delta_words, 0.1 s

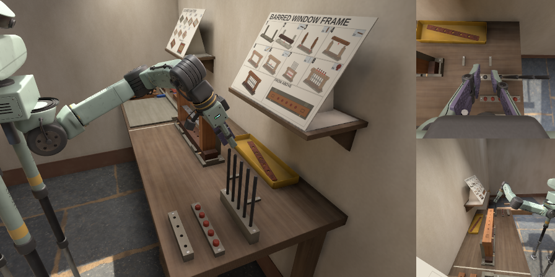R 63 365 666, 46 86 19, 38 0 -92, 22. Base. Camera 622, 0 48 88, 100 0 0

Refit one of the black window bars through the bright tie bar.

R down 6
